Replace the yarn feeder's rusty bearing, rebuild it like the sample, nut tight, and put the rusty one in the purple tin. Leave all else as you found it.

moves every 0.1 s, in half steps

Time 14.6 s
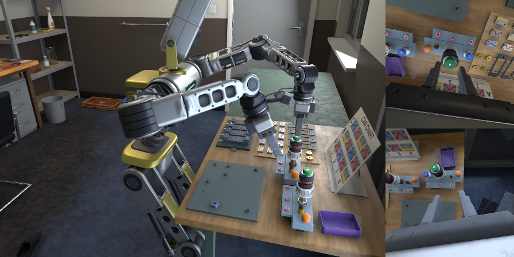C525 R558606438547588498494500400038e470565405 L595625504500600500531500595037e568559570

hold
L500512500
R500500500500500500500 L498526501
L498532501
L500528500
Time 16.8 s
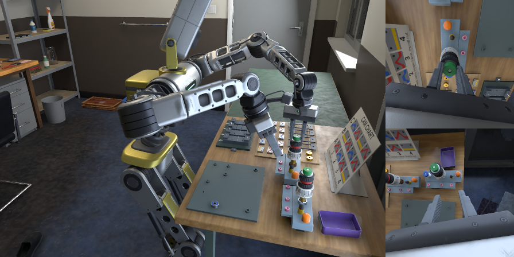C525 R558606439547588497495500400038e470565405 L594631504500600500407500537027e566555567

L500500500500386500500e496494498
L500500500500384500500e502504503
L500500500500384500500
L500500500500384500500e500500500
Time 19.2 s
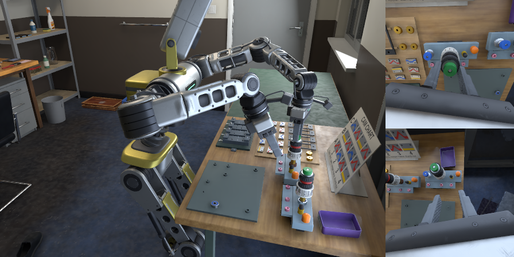C525 R558607438547588497495500400038e470565405 L595631504500600500449500414037e569562570

L500498500500620500500
L500500500500620500500
L500500500500620500500
L500500500500620500500e503510505
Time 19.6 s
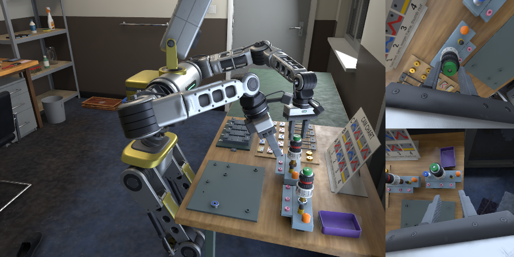C525 R558607439547588497495500400038e470565405 L594630504500600500400500496037e570565571

L500500500500618500500
L500500500500618500500
L500500500500620500500
L500500500500620500500
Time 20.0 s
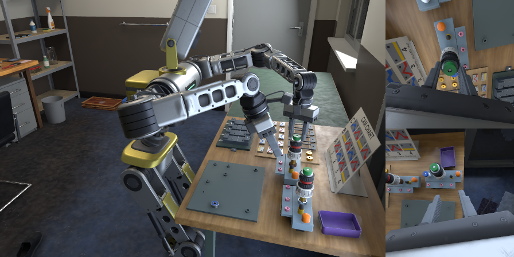C525 R558607439547588497495500400038e470565405 L595630504500600500433500574037e571568571

L500500500500620500500
L500500500500620500500e501504502
L500500500500618500500
L500500500500618500500
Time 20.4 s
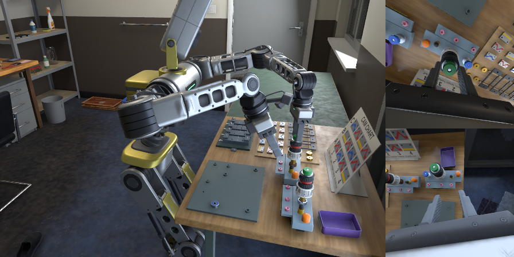C525 R558607439547588497495500400038e470565405 L594630504500600500514500599037e571570572

L500500500500620500500
L500500500500604500483
L500500500500522500500
L500500500500434500500
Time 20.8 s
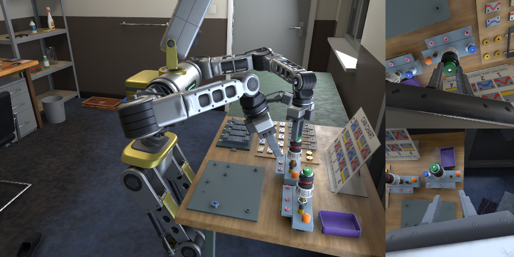C525 R558607438547588497495500400038e470565405 L594630504500600500567500574027e572572572

L500500500500390500500e497484495
L500500500500380500492
L500500500500380500500
L500500500500380500500
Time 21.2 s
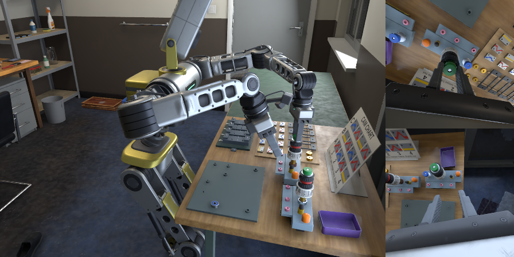C525 R558606438547588497495500400038e470565405 L594630504500600500490500599027e571569572

L500500500500380500500
L500500500500382500500
L500500500500382500500e495484496
L500500500498380501500
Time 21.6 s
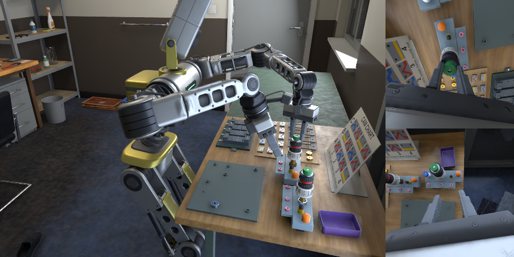C525 R558606439547588497495500400038e470565405 L594630504500600500417500556027e571567571

L500500500500380500500
L500500500500382500500
L500500500500382500500e493482497
L500500500500380500500
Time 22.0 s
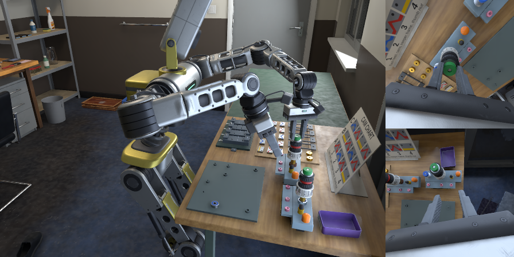C525 R558606439547588497495500400038e470565405 L594630504500600500404500472027e570564570

L500500500500380500500
L500500500500380500500
L500500500500380500500
L500500500500382500500e490478492
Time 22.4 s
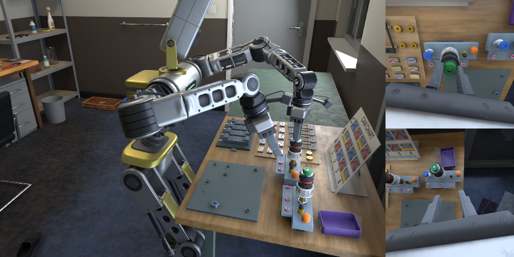C525 R558607439547588497495500400038e470565405 L594630504500600500461500408027e568561569

L500500500500382500500
L500500500500380500500
L500500500500380500500
L500500500500382500500
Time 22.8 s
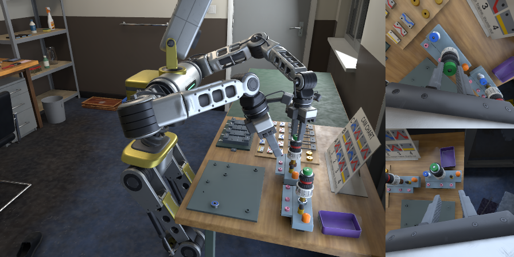C525 R558607439547588497495500400038e470565405 L594630504500600500545500411027e566556567

L500498500500382500500
L500498500500380500500e492488495
L500496500500380500500
L500496500500388500500
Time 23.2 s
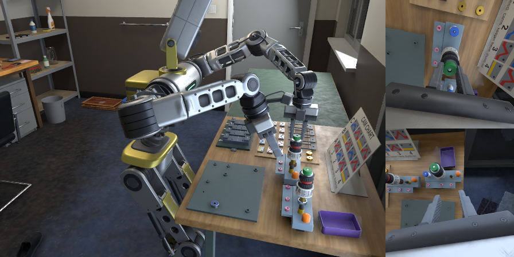C525 R558607438547588497495500400038e470565405 L594630504500600500594500467027e564553566

L500494500500430500500
L500494500500474500500
hold
hold
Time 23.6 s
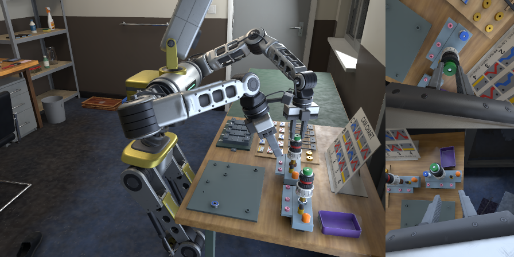C525 R558607438547588497495500400038e470565405 L594630504500600500600500509027e563552565

L500500500
hold
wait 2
L500498500500548500510
L498496501500596500500
